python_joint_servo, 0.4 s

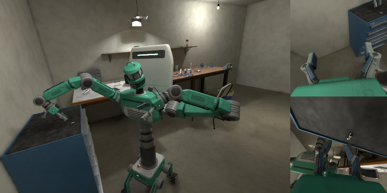R joints 136 3 -31 71 17 -101 169, 474 -442 151, -46 23 -86, -38 -92 -4, 40. L joints 155 79 68 135 109 49 19, 389 252 302, 65 -63 -43, -70 -71 -2, 116. Torso joints 228. Base. Camera 888 648 621, -77 -54 -33, -55 83 -8
right.servo_j([2.382, 0.058, -0.547, 1.232, 0.296, -1.762, 2.954])
right.gripper.move(0.040)
left.servo_j([2.704, 1.385, 1.183, 2.353, 1.899, 0.855, 0.336])
left.gripper.move(0.116)
torso.move(0.228)
base.move(0.000, 0.000, 0.000)

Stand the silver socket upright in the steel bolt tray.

right.servo_j([2.329, 0.068, -0.649, 1.296, 0.311, -1.756, 2.907])
left.servo_j([2.704, 1.387, 1.184, 2.351, 1.901, 0.857, 0.334])
